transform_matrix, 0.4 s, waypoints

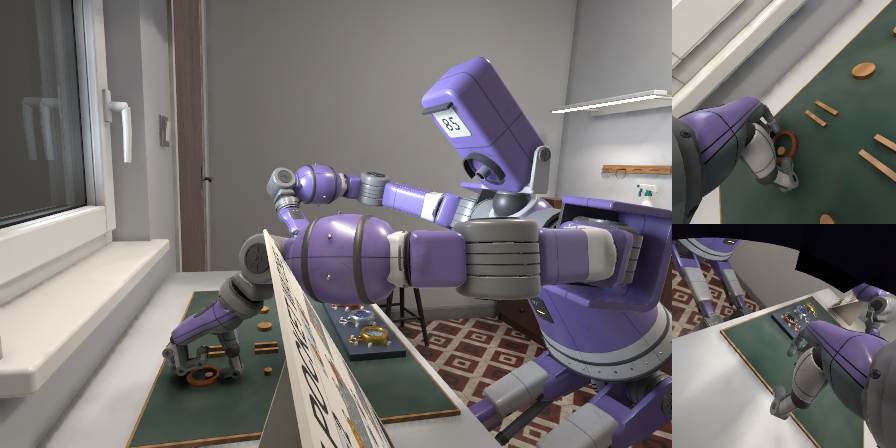R 542 -280 862, 0 0 -100, -34 94 1, 34, tips 15 13 110, 16 81 110, 7 43 74, -10 40 66. L 744 141 786, 0 0 -100, -97 26 0, 27, tips 16 -18 107, 16 -76 108, 6 -44 67, -10 -41 60. Base. Camera 675 716 1114, -21 -96 -15, -98 21 3
right matrix: -0.939 -0.344 -0.003 0.542 -0.344 0.939 0.004 -0.280 0.001 0.005 -1.000 0.862; gripper: 0.034; thumb: 0.015 0.013 0.110; index: 0.016 0.081 0.110; middle: 0.007 0.043 0.074; ring: -0.010 0.040 0.066
left matrix: -0.258 -0.966 0.004 0.744 -0.966 0.258 0.001 0.141 -0.002 -0.003 -1.000 0.786; gripper: 0.027; thumb: 0.016 -0.018 0.107; index: 0.016 -0.076 0.108; middle: 0.006 -0.044 0.067; ring: -0.010 -0.041 0.060
base: 0.000 0.000 0.000

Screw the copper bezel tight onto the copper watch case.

right matrix: -0.939 -0.344 -0.003 0.542 -0.344 0.939 0.004 -0.280 0.001 0.005 -1.000 0.861
left matrix: -0.237 -0.972 0.003 0.735 -0.972 0.237 0.001 0.135 -0.002 -0.002 -1.000 0.802; gripper: 0.012; thumb: 0.016 -0.027 0.105; index: 0.017 -0.068 0.106; middle: 0.006 -0.045 0.064; ring: -0.010 -0.042 0.058
